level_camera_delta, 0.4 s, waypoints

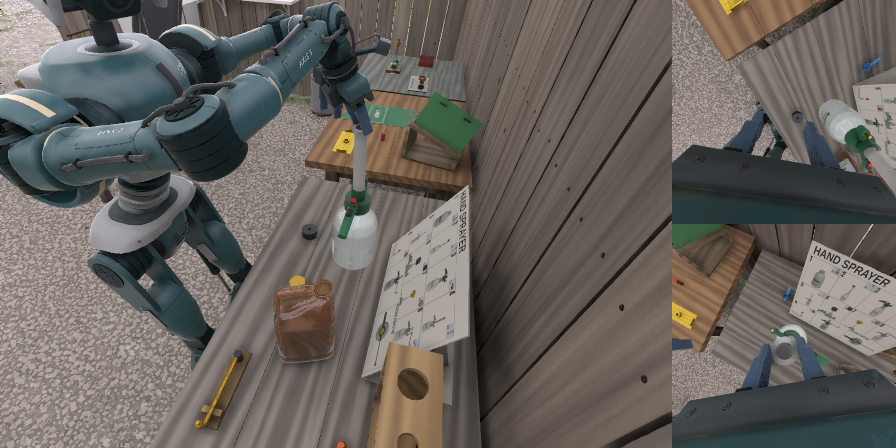R 65 328 671, 38 91 18, 43 0 -90, 35. L -2 404 911, -1 100 -1, 58 0 -82, 56. Base. Camera 746, 2 68 74, 100 -3 0

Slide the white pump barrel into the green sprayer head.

R503558500500500500496 L500500500 B500500500
